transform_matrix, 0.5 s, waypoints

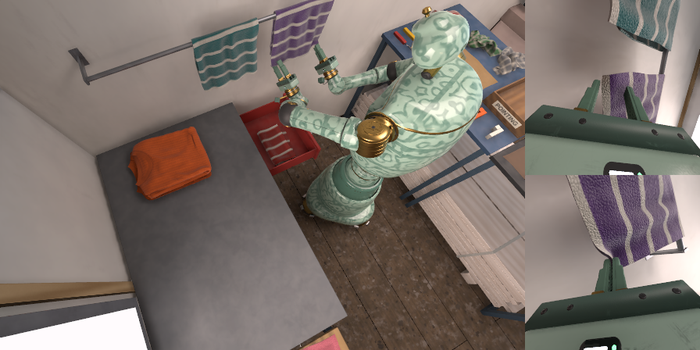R 536 -110 1070, 82 -3 58, -58 2 82, 3. L 599 97 1070, 79 -4 61, -61 3 79, 44. Base. Camera 18 803 1996, 25 -27 -93, -72 -70 1
right matrix: 0.037 -0.578 0.815 0.536 0.999 0.017 -0.033 -0.110 0.005 0.816 0.578 1.070; gripper: 0.003
left matrix: 0.048 -0.614 0.788 0.599 0.999 0.032 -0.036 0.097 -0.003 0.789 0.614 1.070; gripper: 0.044
base: 0.000 0.000 0.000

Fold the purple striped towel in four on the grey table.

right matrix: 0.038 -0.575 0.817 0.536 0.999 0.018 -0.033 -0.110 0.004 0.818 0.575 1.069; gripper: 0.000
left matrix: 0.066 -0.669 0.740 0.603 0.998 0.048 -0.046 0.095 -0.004 0.741 0.671 1.071
base: 0.000 0.000 -0.001
